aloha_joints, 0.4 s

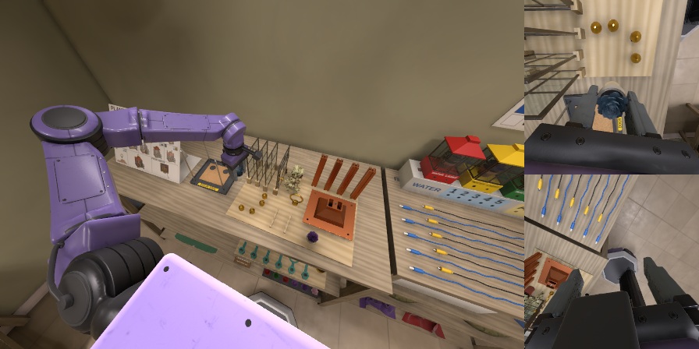R joints 167 17 -22 85 16 -91 49, 460 -480 400, 0 0 -100, -71 -71 0, 94. L joints 128 60 41 108 79 84 -85, 479 315 168, 0 0 -100, -99 16 0, 42. Torso joints 841. Base. Head 26 50. Camera 118 34 693, 58 28 -77, 44 -90 0
[2.237, 1.052, 0.716, 1.889, 1.378, 1.465, -1.489, 0.44, 2.918, 0.296, -0.391, 1.484, 0.285, -1.591, 0.847, 1.00, 0.841, 0.000, 0.000, 0.000, 0.455, 0.873]

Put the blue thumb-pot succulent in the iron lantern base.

[2.266, 1.082, 0.717, 1.745, 1.386, 1.560, -1.028, 0.42, 2.918, 0.296, -0.391, 1.485, 0.285, -1.590, 0.847, 1.00, 0.841, 0.000, 0.000, 0.000, 0.455, 0.873]
